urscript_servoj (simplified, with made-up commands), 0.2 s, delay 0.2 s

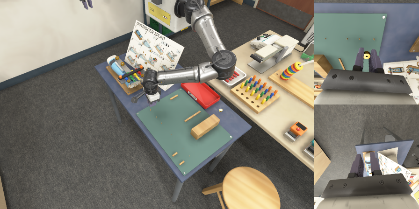R joints 134 74 -124 127 -76 91 -41, 380 -360 341, 0 0 -100, -100 -1 0, 20. L joints 71 68 -89 110 77 -77 29, 451 374 118, 0 0 -100, -25 -97 0, 17. Torso joints 357. Base. Camera 817 871 927, -38 -46 -80, -77 64 -1
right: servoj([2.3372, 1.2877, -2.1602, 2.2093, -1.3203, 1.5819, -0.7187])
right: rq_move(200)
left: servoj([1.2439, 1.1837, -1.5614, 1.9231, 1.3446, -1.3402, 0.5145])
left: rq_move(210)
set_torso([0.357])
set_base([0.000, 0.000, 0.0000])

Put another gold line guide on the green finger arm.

right: servoj([2.3367, 1.2884, -2.1607, 2.2095, -1.3214, 1.5810, -0.7191])
left: servoj([1.2853, 1.0387, -1.5262, 2.0520, 1.3447, -1.4615, 0.7801])
left: rq_move(255)
